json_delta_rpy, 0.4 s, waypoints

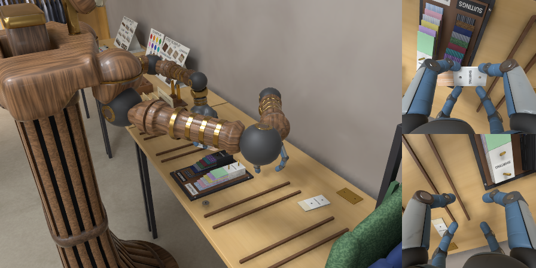R 604 -323 121, -1 1 -100, 93 35 0, 92, tips 0 -56 179, 56 0 179, 0 56 179, -56 0 179. L 503 -24 106, -1 -19 -98, -87 48 -8, 67, tips 0 43 178, 44 4 178, -3 -43 178, -42 -4 178. Base. Camera -183 -1224 928, 42 76 -49, 86 -50 -4

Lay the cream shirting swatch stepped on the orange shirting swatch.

{"right": {"position": {"x": 33.3, "y": -62.3, "z": -10.5}, "rotation": {"roll": -0.2, "pitch": -0.5, "yaw": 33.3}, "thumb": {"thumb_x": 0.0, "thumb_y": -0.2, "thumb_z": 0.0}, "index": {"index_x": 0.5, "index_y": -0.3, "index_z": -0.2}, "middle": {"middle_x": 0.0, "middle_y": -0.1, "middle_z": 0.0}, "ring": {"ring_x": -0.1, "ring_y": -0.2, "ring_z": 0.0}}, "left": {"position": {"x": 10.9, "y": -54.1, "z": 6.6}, "rotation": {"roll": 4.4, "pitch": -4.6, "yaw": -34.1}, "grip": 0.27, "thumb": {"thumb_x": 0.0, "thumb_y": -5.2, "thumb_z": -1.5}, "index": {"index_x": -7.5, "index_y": -3.7, "index_z": -2.3}, "middle": {"middle_x": 3.2, "middle_y": 7.1, "middle_z": -2.3}, "ring": {"ring_x": 7.9, "ring_y": 3.8, "ring_z": -2.2}}, "base": {"forward": 0.1, "left": 0.0, "turn_left": 0.0}}
